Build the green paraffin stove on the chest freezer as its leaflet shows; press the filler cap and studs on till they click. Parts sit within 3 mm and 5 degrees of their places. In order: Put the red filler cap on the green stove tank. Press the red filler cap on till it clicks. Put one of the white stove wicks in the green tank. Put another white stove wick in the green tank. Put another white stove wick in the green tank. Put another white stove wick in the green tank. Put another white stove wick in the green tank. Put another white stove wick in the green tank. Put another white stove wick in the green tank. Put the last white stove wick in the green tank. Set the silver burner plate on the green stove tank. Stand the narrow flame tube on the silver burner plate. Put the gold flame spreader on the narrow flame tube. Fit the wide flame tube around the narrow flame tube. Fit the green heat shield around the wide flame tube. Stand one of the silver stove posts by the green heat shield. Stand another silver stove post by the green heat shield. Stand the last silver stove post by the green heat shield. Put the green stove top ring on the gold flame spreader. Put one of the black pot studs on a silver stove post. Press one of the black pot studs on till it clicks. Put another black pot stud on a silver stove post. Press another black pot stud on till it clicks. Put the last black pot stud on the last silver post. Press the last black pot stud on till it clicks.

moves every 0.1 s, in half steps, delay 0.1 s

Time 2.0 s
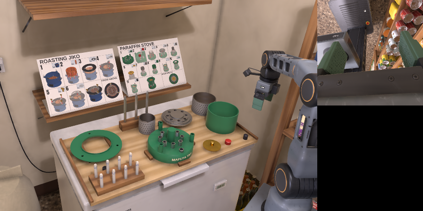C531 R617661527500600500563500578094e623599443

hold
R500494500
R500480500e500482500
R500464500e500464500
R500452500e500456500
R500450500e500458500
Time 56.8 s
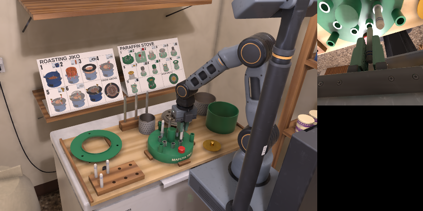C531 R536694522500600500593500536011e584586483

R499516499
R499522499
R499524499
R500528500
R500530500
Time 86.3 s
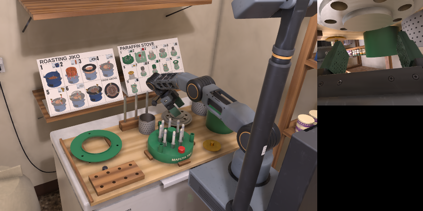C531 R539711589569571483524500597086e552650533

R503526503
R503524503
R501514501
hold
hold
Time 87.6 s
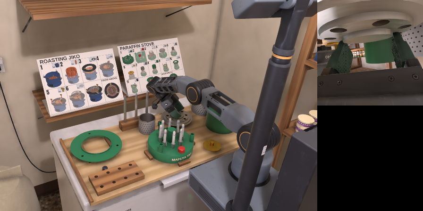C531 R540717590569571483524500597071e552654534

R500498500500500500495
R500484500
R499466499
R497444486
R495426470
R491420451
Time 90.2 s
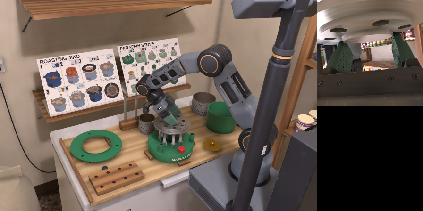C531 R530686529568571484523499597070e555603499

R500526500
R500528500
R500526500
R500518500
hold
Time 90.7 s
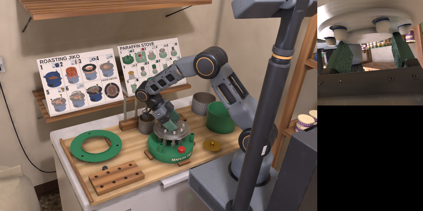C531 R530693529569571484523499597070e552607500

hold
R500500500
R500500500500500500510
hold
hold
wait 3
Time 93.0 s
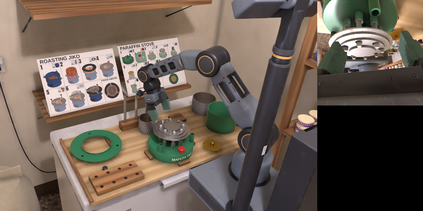C531 R513691546532593481553499585094e555608507

R459536547518522525500
R459536547518522525500
R459534547519522523500
R462532544519522521500
R472524534515516514500
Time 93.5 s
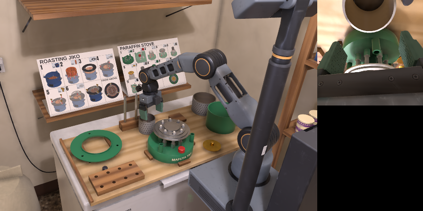C531 R501702560506600494571500571094e553614512

R481514523510510510500
R490508510
hold
R500500500501500501500
hold
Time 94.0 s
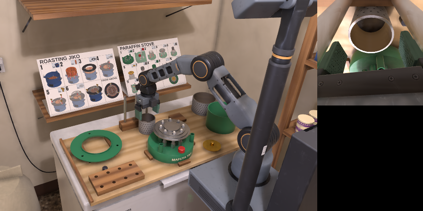C531 R497705564500600500575500566094e552615513

hold
R500510503
R502524504
R502538504
R500546503
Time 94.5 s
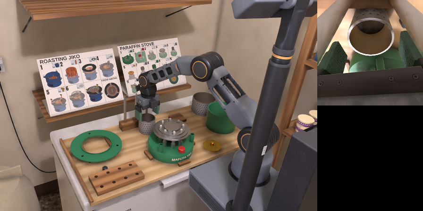C531 R498708565500600500575500566094e551618515

R500540500
R500530500
R500514500
R500506500
hold
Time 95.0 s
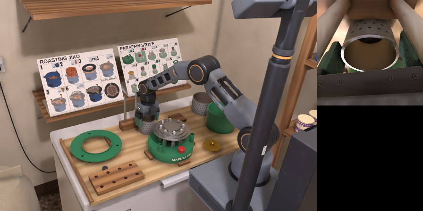C531 R497716565500600500575500566094e549621516

R501500499499500499478
hold
hold
hold
hold
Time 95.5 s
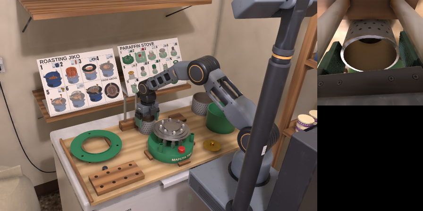C531 R498716565501600500575500566084e549621516

hold
R499496501
R499482501
R500464500
R500436500
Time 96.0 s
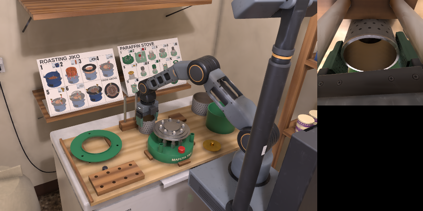C531 R497714565501600499575500566081e550619515

R501414499
R511402488500502500500
R520402475500504500500
R532410459500506500500
R542422449500508500500
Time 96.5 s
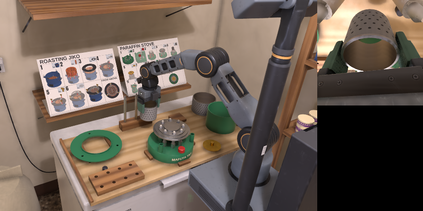C531 R501690561500600500576500564080e559605507

R551440436500508500500
R558458426500510500500
R564472420497512500500
R566480420497512500500
R565486421500510500500
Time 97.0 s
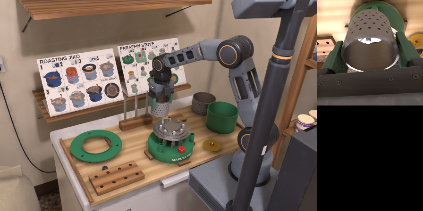C531 R516677542499600500582501557080e575590490

R558492428500510500500
R536510452
R516524480
R504522496499502499500
hold
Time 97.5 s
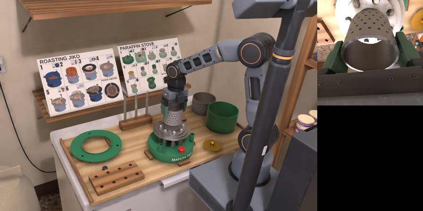C531 R526679530499600500585501552080e583587483

hold
hold
R499506499
R500514497501498499500
R500518497
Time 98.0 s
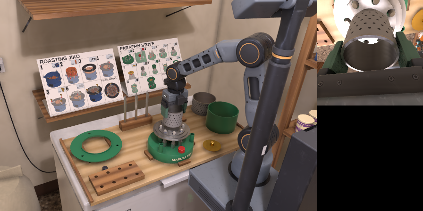C531 R526680529499600500586501552080e582587484

R499518499
R499518499
R500518500
R500512500
hold
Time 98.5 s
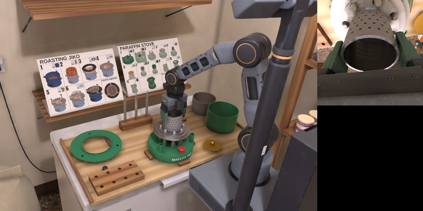C531 R526685529500600500585500552081e580587485

hold
R500500500500500500513
hold
hold
hold
hold
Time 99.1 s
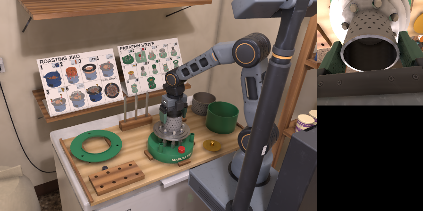C531 R526685529500600500585500552094e580587485

R500500500
R500490500
R500474500
R501454501500500500460
R507436501500500500460
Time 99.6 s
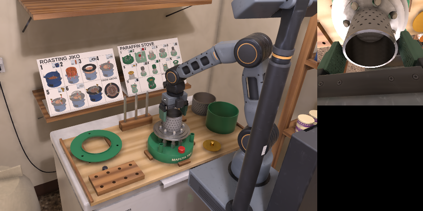C531 R526680529500600500585500552094e582587483

R531446504500500500460
R571480511500500500460
R597508516499500499460
R598516518499500499463
R585532514
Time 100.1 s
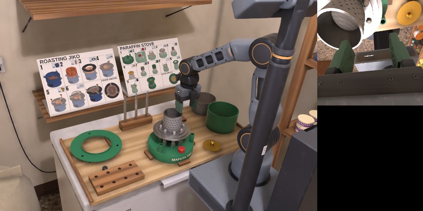C531 R544675532500600500585500552053e593584476

R567554510
R557574509
R557586509
R560590509
R560592509
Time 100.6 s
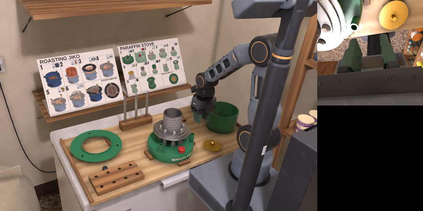C531 R561694535500600499585500552034e591585483

R560590509
R558588508
R548574507
R534554504
R519530504
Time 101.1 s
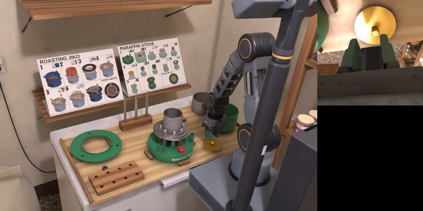C531 R574715537500600499585500552034e588590500

R509512503
hold
hold
hold
R499514501501502501500
R497530503
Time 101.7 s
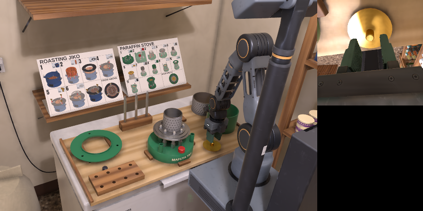C531 R575717537500600500585500552034e587592503

R497538503
R499536501
R500522500
hold
hold
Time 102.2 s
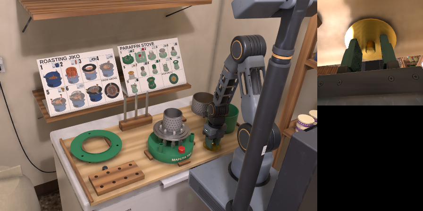C531 R575725538500600500586500552034e585596510

R500498500500500500466
hold
R500500500
hold
hold
hold
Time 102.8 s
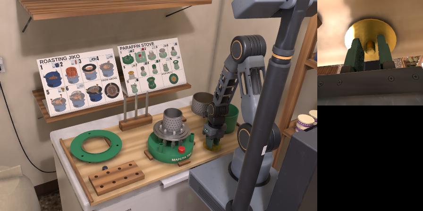C531 R575725538500600500586500552018e585596510

hold
hold
R500498500
R500484500
R499464499
R487438496
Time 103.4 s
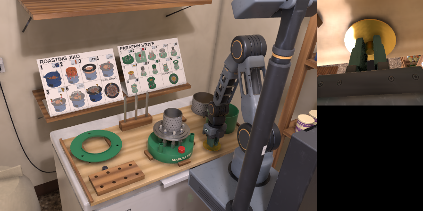C531 R575722538500600500586500552015e586593506

R474418495
R466408496
R459404494
R453406495
R449406493
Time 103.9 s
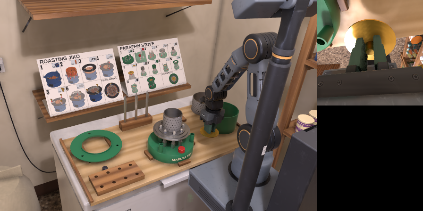C531 R568702536500600501586500552015e590586488

R447406492
R446410491
R440416491
R430426490
R415448486
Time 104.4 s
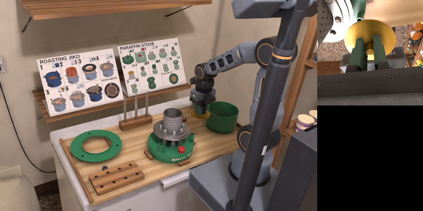C531 R552675533500600501586500552015e596584474

R403470484
R400484484
R409492486500500503500
R440510491
R474526495
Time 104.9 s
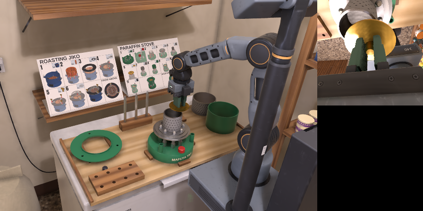C531 R527668529500600501586500552015e587585480

R493520499
hold
hold
hold
R501506501
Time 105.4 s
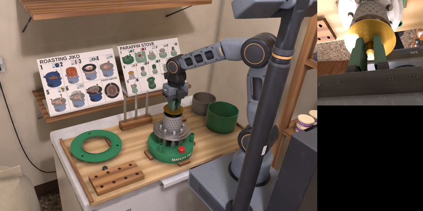C531 R526672529499600501586500552015e586586481

R500512503
R500516503499500499500
R500516500
R500516500
R500514500
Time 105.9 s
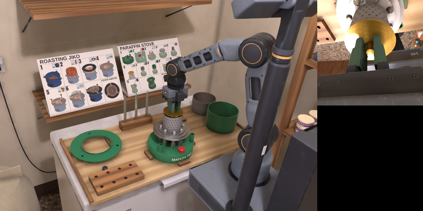C531 R526676529500600500586500552015e584586482

hold
R500502500
hold
hold
R500502500500498500513
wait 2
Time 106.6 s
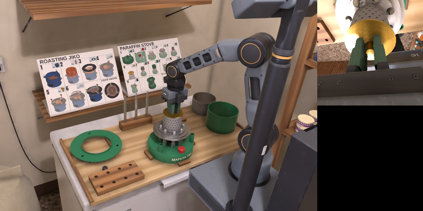C531 R526676529500600500585500552015e583586483

hold
hold
hold
hold
hold
R500490500
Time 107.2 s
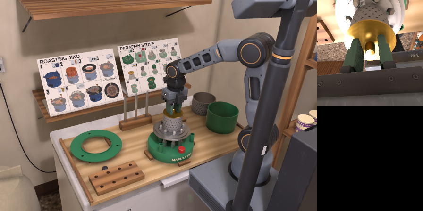C531 R526677529500600500585500552028e583586483

R500474500
R505462510
R512458528
R522474550
R530498571
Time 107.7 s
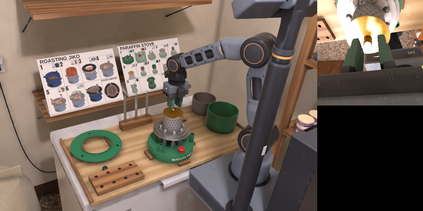C531 R527669533500600500585500552028e586586482

R533518577
R530528571
R528530564
R526532563
R526530563
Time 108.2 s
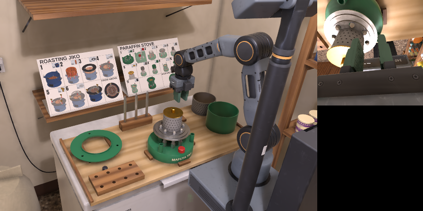C531 R536674552500600500585500552028e582589493

R526530563
R526530560
R526532560
R528534567
R533538577
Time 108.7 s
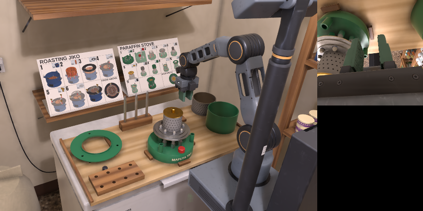C531 R543683569500600500585500552028e579595505

R536542582
R537544586
R537544589
R537544589
R537544586
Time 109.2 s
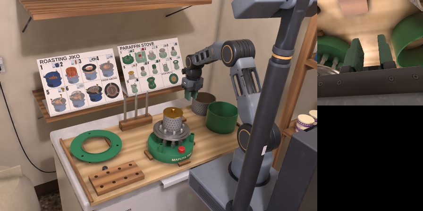C531 R553694592500600500585500552028e579608524

R536542585
R530536571
R520526549
R511512529
R505504513
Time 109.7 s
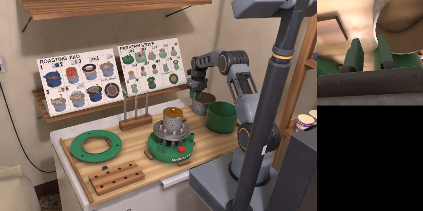C531 R561703611500600500585500552028e581622536

hold
hold
hold
hold
R500514503499502499500
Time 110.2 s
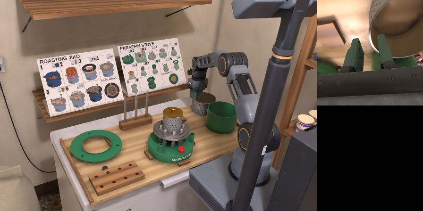C531 R561704611500600500585500552028e581622536

R502530504
R500538503
R500534500
R500520500
R500506500
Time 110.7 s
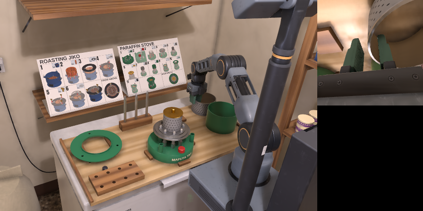C531 R561712612500600499586500552028e580626538

hold
R500500500500500500472
hold
hold
hold
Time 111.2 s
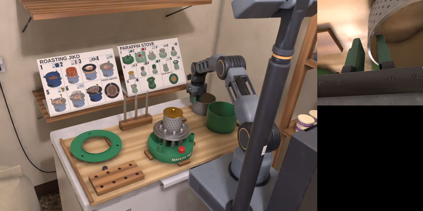C531 R561712612500600499586500552015e580627538

hold
hold
R500498500
R500484500
R500464500
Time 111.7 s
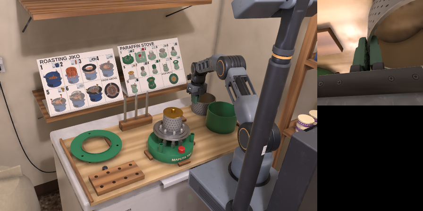C531 R561710612500600499586500552005e580626538

R498436496
R495414493
R492400488
R489400479
R477418457
